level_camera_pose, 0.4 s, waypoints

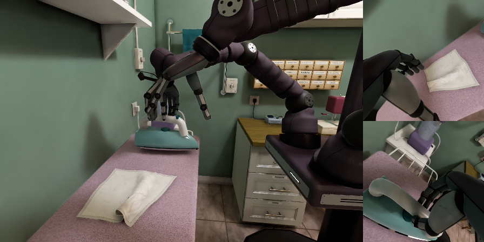R -69 226 812, -1 99 -12, 13 12 98, 23, tips 17 25 140, 21 63 141, 4 62 141, -12 59 135, -27 58 121. L -1 125 469, 0 100 0, 100 0 -8, 114, tips 15 24 137, 21 -109 141, 4 -109 141, -13 -110 136, -28 -111 118. Camera 1264, 0 29 96, 100 -1 0
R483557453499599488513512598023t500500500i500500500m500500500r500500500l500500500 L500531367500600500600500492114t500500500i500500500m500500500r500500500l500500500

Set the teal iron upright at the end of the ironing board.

R483552453499599488513512598008t502539485i498475490m501487494r501496498
